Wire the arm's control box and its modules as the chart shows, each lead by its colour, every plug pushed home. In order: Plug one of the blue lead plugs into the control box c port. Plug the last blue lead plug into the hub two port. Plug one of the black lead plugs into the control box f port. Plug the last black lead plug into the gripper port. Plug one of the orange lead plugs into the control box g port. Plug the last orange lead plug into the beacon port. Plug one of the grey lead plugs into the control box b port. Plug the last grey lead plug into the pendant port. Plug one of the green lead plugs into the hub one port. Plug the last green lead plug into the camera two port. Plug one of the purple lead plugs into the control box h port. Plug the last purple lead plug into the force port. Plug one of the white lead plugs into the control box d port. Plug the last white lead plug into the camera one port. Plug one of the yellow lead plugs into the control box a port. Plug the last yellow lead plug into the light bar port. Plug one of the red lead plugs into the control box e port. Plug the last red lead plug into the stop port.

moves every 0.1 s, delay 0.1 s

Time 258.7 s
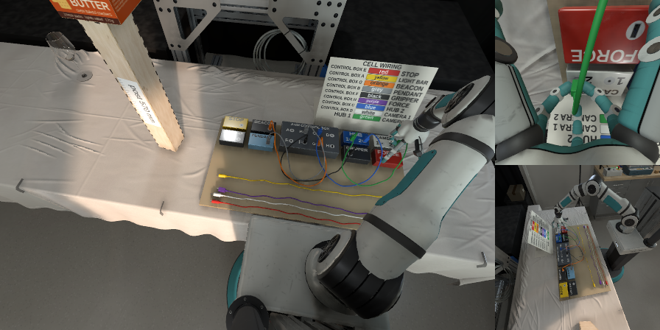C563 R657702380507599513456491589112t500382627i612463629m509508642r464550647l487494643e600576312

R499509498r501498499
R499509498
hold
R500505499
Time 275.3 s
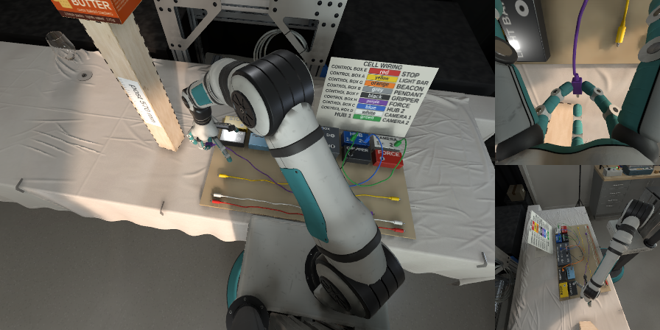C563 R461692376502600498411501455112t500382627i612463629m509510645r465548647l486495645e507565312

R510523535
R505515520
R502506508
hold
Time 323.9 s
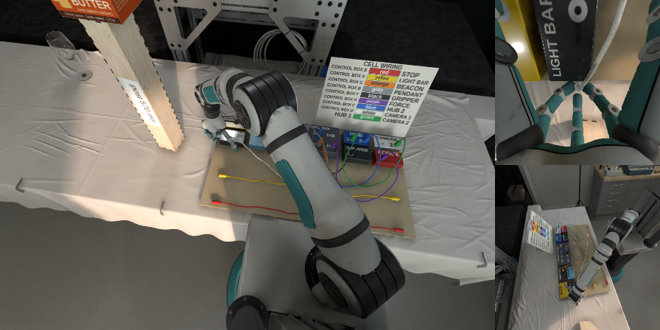C563 R466706393504600500411503455091t500382627i612463629m508509646r482525648l491496644e507583323

hold
hold
R501499499
hold
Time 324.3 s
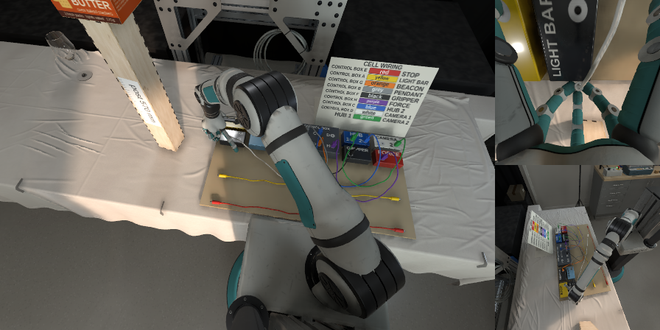C563 R466706393504600500411503455087t500382627i612463629m508509646r485521649l491496644e507583323

hold
hold
Rr505493497
Rm495494496l506503496
R501499499r504494498l507503496
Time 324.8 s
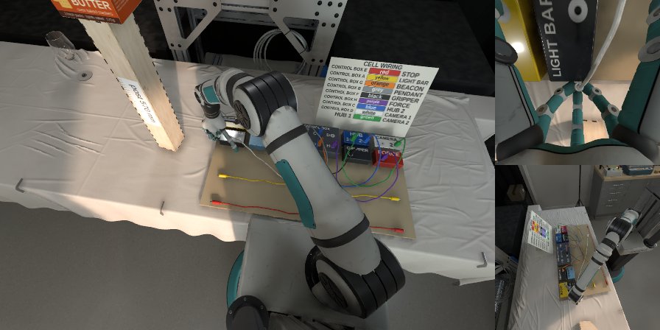C563 R466706393504600500411503455084t500382627i612463629m507508645r488518648l492496644e507583323

Rr505493498
Rr505492498
Rr505491497
hold
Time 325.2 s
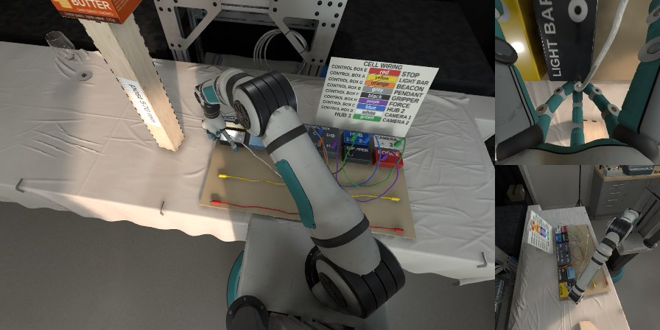C563 R466706393504600500411503455082t500382627i612463629m509507646r490514648l492495644e507583323

hold
hold
hold
R501501498
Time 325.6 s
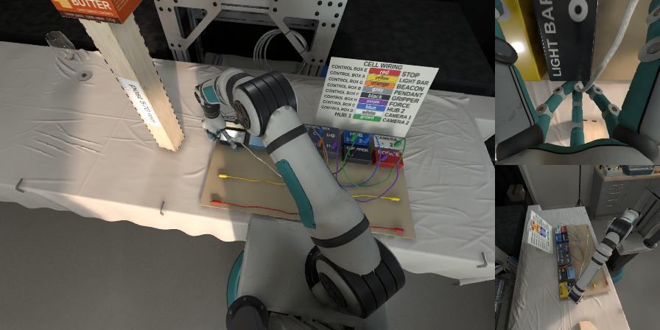C563 R466706393504600500411503455082t500382627i612463629m510508646r490513648l492494645e507583323

R501503498
R504502498
R507500498r499503499
Rr497506500
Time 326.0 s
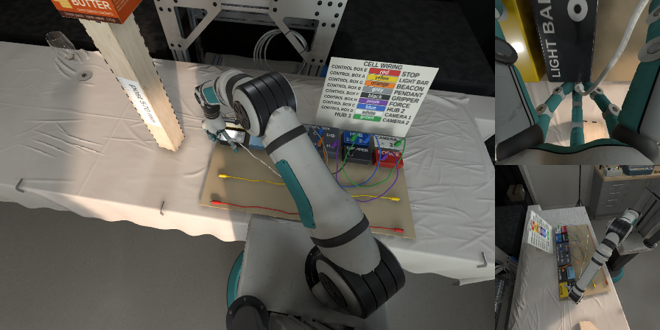C563 R467707393504600500411503455082t500382627i612463629m510509647r491511648l491494645e507583323

R504498498m492492494r498507500l509504495
R500496499m493490494r500504499
R497495500r501498499l510502494
R497496499r502496500
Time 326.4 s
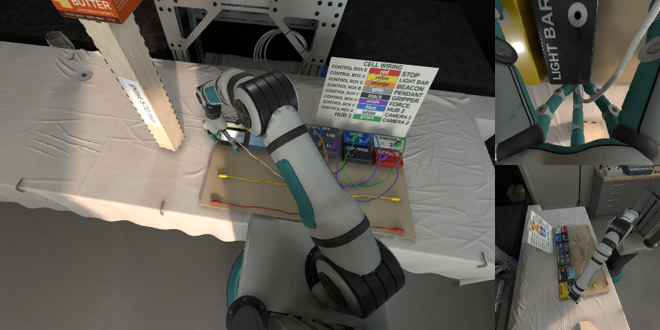C563 R467707393504600500411503455086t500382627i612463629m510510647r489518647l490495645e507582323

hold
R500498499
hold
hold
